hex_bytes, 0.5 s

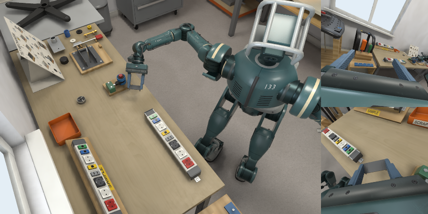R -156 1026 951, -12 63 -76, -99 0 16, 58. L 631 856 349, -98 7 -20, -21 -15 97, 110. Base. Camera 1893, -2 78 62, 100 2 0

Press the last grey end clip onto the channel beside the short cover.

904582AD9B8F7FF506894800800800800800800000800800800
